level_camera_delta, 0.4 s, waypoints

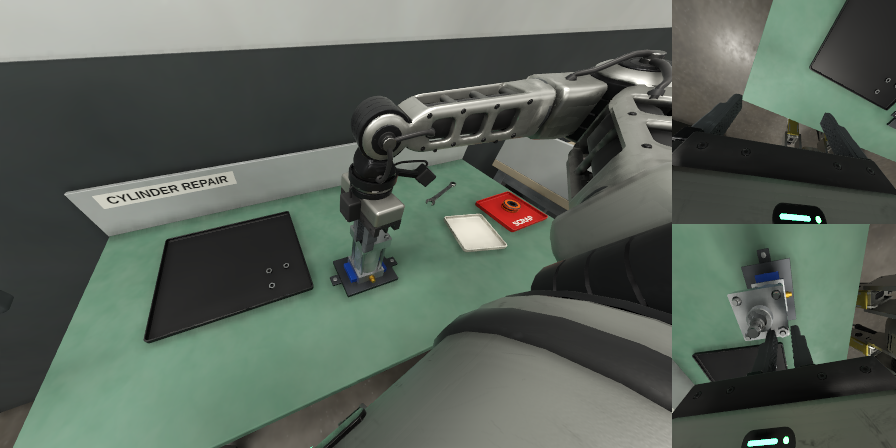R 52 320 278, 0 100 0, 42 0 -91, 20. L -409 223 77, 0 100 0, 84 0 54, 110. Base. Head -33 45. Camera 475, 0 71 71, 100 0 0

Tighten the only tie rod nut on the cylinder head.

R503499497500395500500 L500500500 B500500500 E501500
